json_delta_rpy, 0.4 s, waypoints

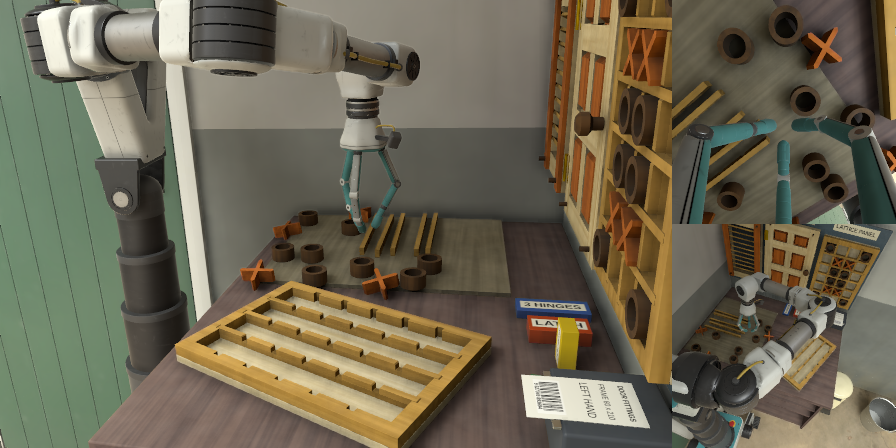R 486 -59 95, 0 -1 -100, -95 -30 0, 21, tips 0 -17 199, 15 9 200, -15 8 199. Base. Camera 600 -1120 458, -15 93 -32, 99 14 -4

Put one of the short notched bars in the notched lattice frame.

{"arm": {"position": {"x": -10.9, "y": 124.5, "z": -14.0}, "rotation": {"roll": 0.1, "pitch": 0.0, "yaw": -18.5}, "thumb": {"thumb_x": 0.0, "thumb_y": 0.1, "thumb_z": 0.0}, "index": {"index_x": -0.1, "index_y": -0.2, "index_z": 0.0}, "middle": {"middle_x": -0.7, "middle_y": 0.1, "middle_z": 0.1}}, "base": {"forward": -0.1, "left": -0.1, "turn_left": 0.0}}
